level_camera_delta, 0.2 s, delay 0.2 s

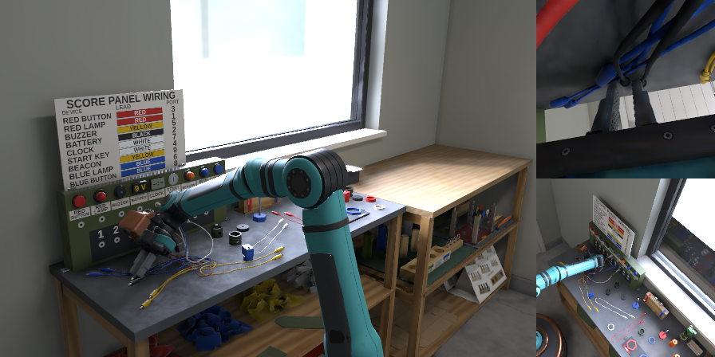R -367 639 1225, -42 64 -64, 83 0 -55, 18. Camera 1508, 0 28 96, 100 -1 0

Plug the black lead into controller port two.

R500502499500500500482
